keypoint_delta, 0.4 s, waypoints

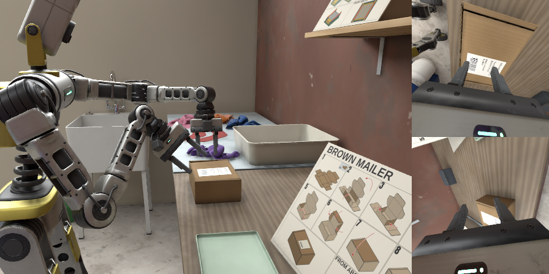R -32 311 977, 73 67 11, -66 74 -9, 60. L 3 342 1184, 3 98 -20, 99 0 14, 50. Base. Camera 484, 0 23 97, 100 0 0

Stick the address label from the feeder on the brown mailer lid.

R500500501500500499500500499 L484461570510500500490500497 B500500500
